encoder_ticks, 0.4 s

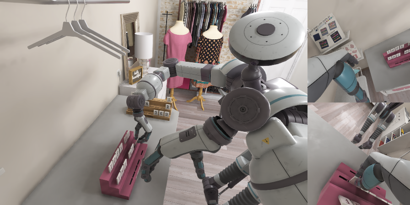R joints 104 49 -96 112 95 -74 -108, 604 -148 139, 40 7 -91, -89 27 -37, 1, tips 22 47 153, 30 67 156, 6 69 155. L joints 33 79 30 140 84 -98 44, 459 380 495, -1 -1 -100, -100 1 1, 119, tips 21 14 152, 30 -130 154, 6 -130 154. Torso joints 459. Base. Camera 529 699 894, -1 -87 -50, -100 -2 5
3235,2605,960,3318,3134,1204,815,1,22,47,153,30,67,156,6,69,155,2427,2943,2386,3645,3009,936,2552,119,21,14,152,30,-130,154,6,-130,154,459,0,0,2048

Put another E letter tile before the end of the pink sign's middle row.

3228,2604,958,3316,3127,1210,817,0,23,61,149,29,55,151,6,64,153,2427,2943,2386,3645,3009,936,2552,119,21,13,152,30,-130,154,6,-130,154,459,0,0,2048
